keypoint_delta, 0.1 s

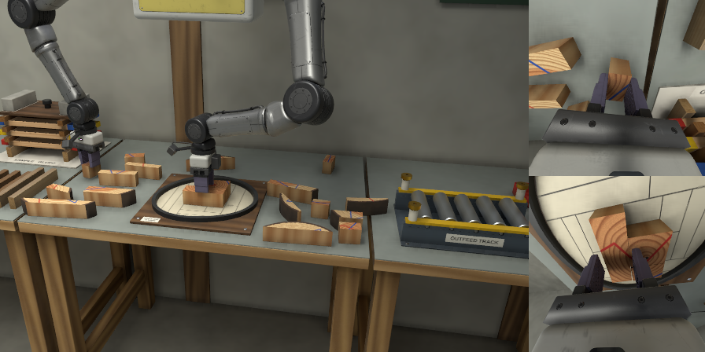R -165 583 1257, 0 100 0, 16 0 99, 46. L -567 598 1457, 0 100 0, -90 0 43, 28. Base. Camera 1454, 1 40 92, 100 -2 0

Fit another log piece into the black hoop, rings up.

R509484499499499480499501517 L499473499510500496492500505 B500500500
